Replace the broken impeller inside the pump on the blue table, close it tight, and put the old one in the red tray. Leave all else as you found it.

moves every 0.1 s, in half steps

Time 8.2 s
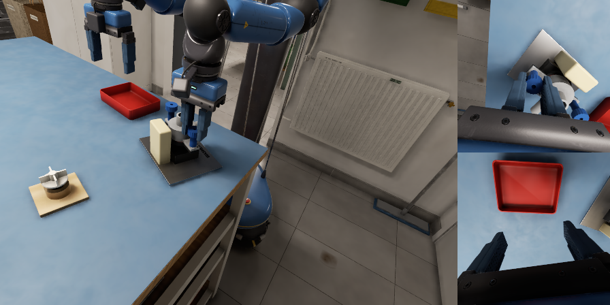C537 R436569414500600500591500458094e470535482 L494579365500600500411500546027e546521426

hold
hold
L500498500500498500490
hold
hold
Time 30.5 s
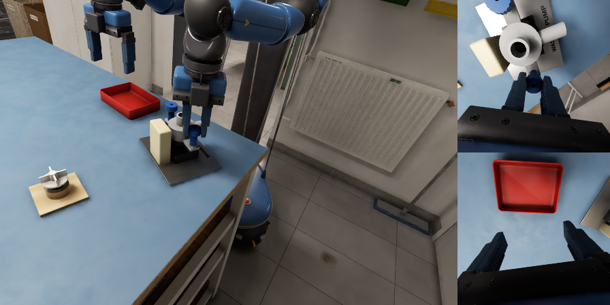C537 R436569414500600500591500458094e470535482 L494578365500600500598500518027e546521426

L500496502500386500500
L500496502500386500500
L500496502500386500500
L500496502500386500500
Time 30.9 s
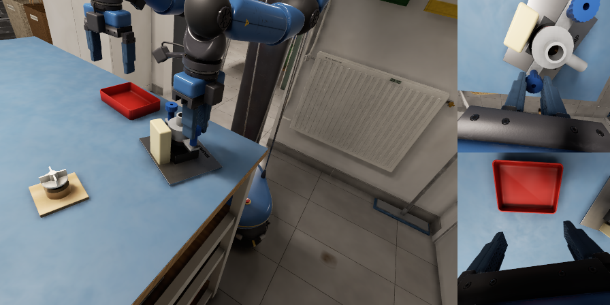C537 R436569414500600500591500458094e470535482 L494578365500600500550500587027e546521426

L500496502500386500500
L500498500500386500500
L500498500500386500500
L502498500500394500500
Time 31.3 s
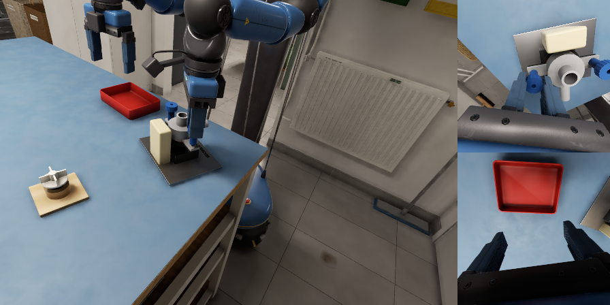C537 R436569414500600500591500458094e470535482 L494578365500600500466500594027e546521426

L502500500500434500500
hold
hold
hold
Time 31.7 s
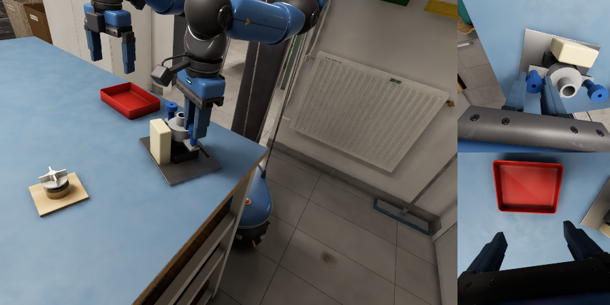C537 R436569414500600500591500458094e470535482 L494578365500600500440500580027e546521426

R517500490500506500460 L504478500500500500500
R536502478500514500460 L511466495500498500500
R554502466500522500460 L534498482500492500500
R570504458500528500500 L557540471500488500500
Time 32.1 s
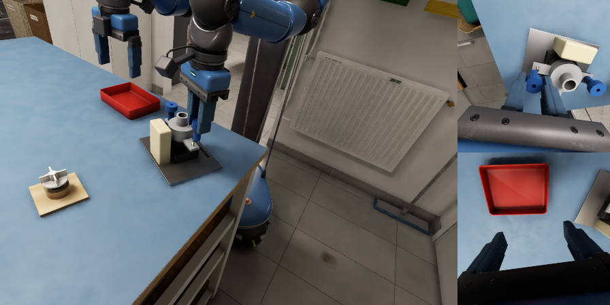C537 R443570409500600500586500449093e472534480 L497575363500600500438500579028e548522425

R579504453500532500500 L567562466500486500500
R581504451500532500464 L563566467500488500500
R581506451500532500500 L544568477498492500500
R579504451498532498500 L523564487498496500500
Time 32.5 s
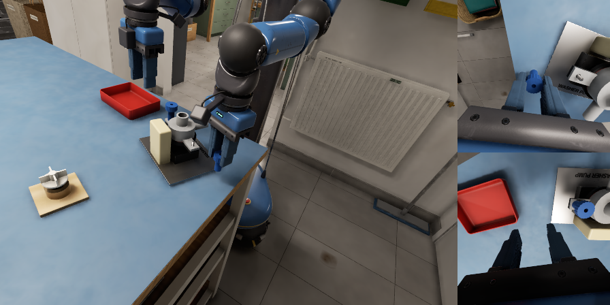C537 R461571398499600501571501430042e477532474 L510589356500600500432500573027e553523423

R575504453498530498500 L510546497
R569504456500528500500 L502526500500498500515
R555504468500524500500
R538502478498516498500 L500502500
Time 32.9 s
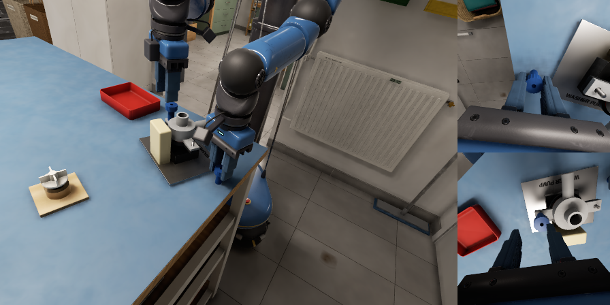C537 R476572389499600501555501416042e482529467 L511597356500600501431500572027e553523422

R519500488
R504498498500502500500
hold
R500500502
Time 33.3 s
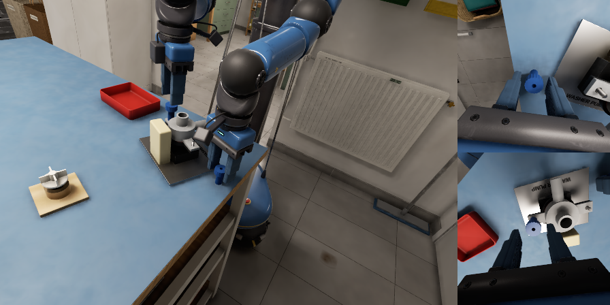C537 R478572388500600500552500415042e483528466 L511597356500600500431500572042e553523422

R500500502 L500498500
hold
hold
R500502500500506500500 L500480500
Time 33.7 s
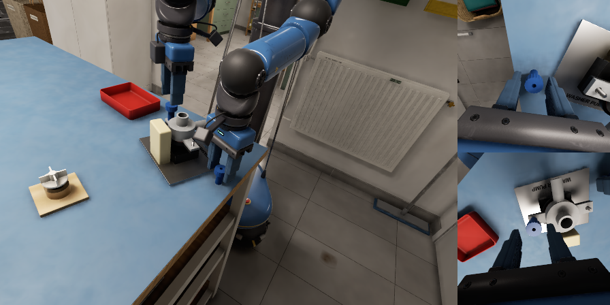C537 R478572388500600500552500414042e483528466 L511596356500600501431500572042e553523422

R500504500500514500500 L502458500
R500506500500522500500 L509438493500498500500
R500506502500528500500 L520426484500496500500
R500508500500530500500 L533426474500492500500
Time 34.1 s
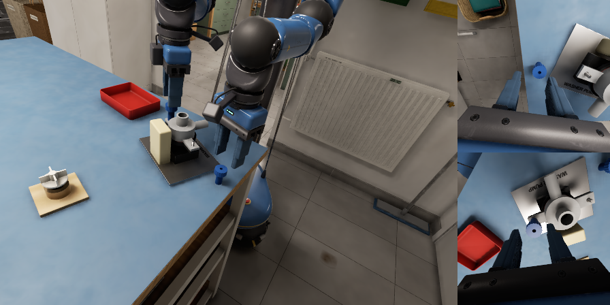C537 R478574388500600500535500406042e483528466 L514582353500600500429500571042e555524422

R500510500498528500500 L541436469500490498500
R502512500498524500500 L535452472500490498500
R500516500500516500500 L522468481500494500500
R500518500500508500500 L511484491
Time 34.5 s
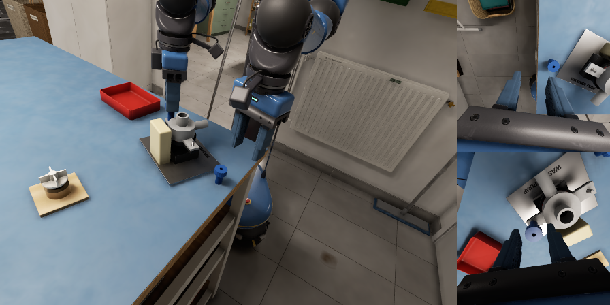C537 R478577388500600500520500402042e483529467 L521573348500600500425500566042e557522419

R500518500500502500476
R500514502
R500506500
L500500502500498500500
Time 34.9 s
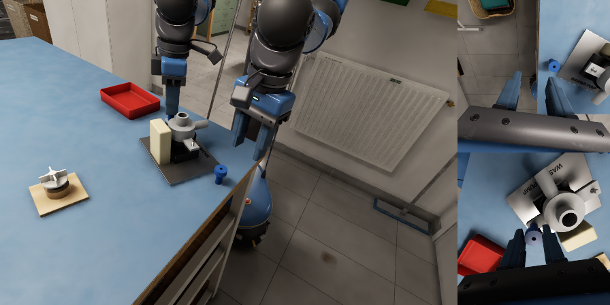C537 R478580388500600500520500402027e483529467 L521572348500600500425500566042e557522419

hold
hold
L500498500
hold
hold
L500500500
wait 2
R500498500500454500500
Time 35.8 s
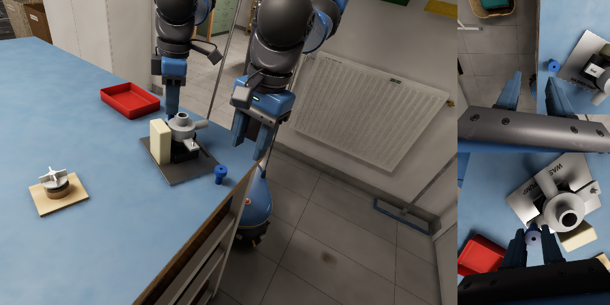C537 R478580388500600500525500403026e483529467 L521572348500600500425500566042e557522419

R500498500500408500500
R500498500500392500500
R500498500500392500500
R500498500500392500500
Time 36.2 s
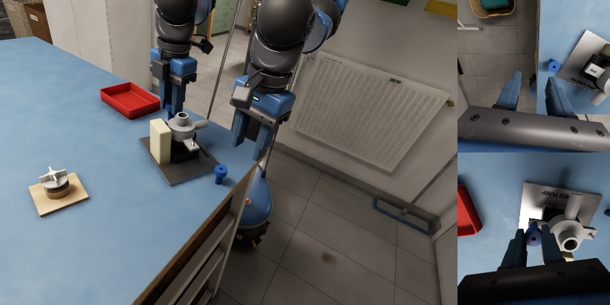C537 R478580388500600500587500451026e483529467 L521572348500600500425500566042e557522419

R500498500500390500500
R500498500500390500500
R500498500500390500500
R500498500500390500500
